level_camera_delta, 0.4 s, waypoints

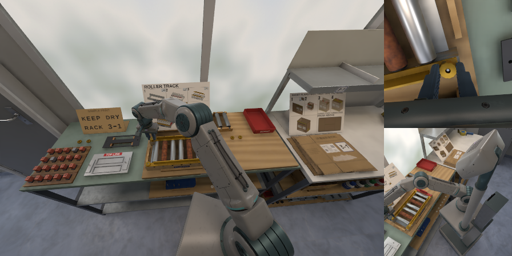R -252 639 491, 0 100 0, -100 0 10, 23. Base. Head 18 48. Camera 731, 0 74 67, 100 0 0

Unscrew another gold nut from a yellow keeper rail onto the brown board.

R501500499499391500495 B500500500
